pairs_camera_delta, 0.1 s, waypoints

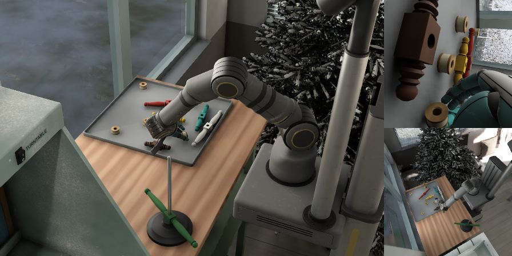R -29 21 1837, 64 41 65, -38 -56 74, 36, tips 13 16 105, 17 64 106, 4 65 105. Base. Camera 1149, 2 -80 -60

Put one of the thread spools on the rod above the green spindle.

position x=-1 y=+4 z=+2 rotation rx=+0.0 ry=-0.1 rz=+0.0 grip=+1 thumb thumb_x=+0 thumb_y=-2 thumb_z=+0 index index_x=+0 index_y=+0 index_z=+0 middle middle_x=+0 middle_y=-1 middle_z=+0 | base forward=+0 left=+0 turn_left=+0.0
